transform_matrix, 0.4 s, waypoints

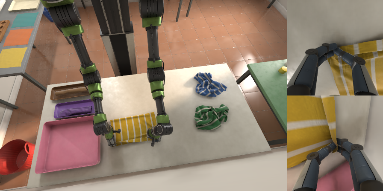R 671 -125 26, 55 9 -83, 83 -2 56, 0, tips 0 -4 145, 12 5 147, -12 5 148. L 681 174 23, 19 8 -98, -34 -93 -14, 0, tips 0 4 142, 12 -4 144, -12 -8 145. Base. Camera 822 88 1057, -44 5 -90, 14 99 -1
right matrix: -0.033 0.831 0.555 0.671 0.996 -0.018 0.087 -0.125 0.082 0.556 -0.827 0.026; gripper: 0.000; thumb: 0.000 -0.004 0.145; index: 0.012 0.005 0.147; middle: -0.012 0.005 0.148
left matrix: 0.921 -0.341 0.188 0.681 -0.360 -0.929 0.079 0.174 0.148 -0.141 -0.979 0.023; gripper: 0.000; thumb: 0.000 0.004 0.142; index: 0.012 -0.004 0.144; middle: -0.012 -0.008 0.145
base: 0.000 0.000 0.000

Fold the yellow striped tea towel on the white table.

right matrix: -0.034 0.831 0.555 0.671 0.996 -0.018 0.087 -0.125 0.082 0.555 -0.827 0.027; gripper: 0.001; thumb: 0.000 0.013 0.136; index: 0.012 -0.010 0.139; middle: -0.012 -0.012 0.139
left matrix: 0.921 -0.341 0.188 0.678 -0.360 -0.929 0.078 0.175 0.148 -0.140 -0.979 0.036; thumb: 0.000 0.003 0.142; index: 0.012 -0.004 0.145; middle: -0.012 -0.004 0.144
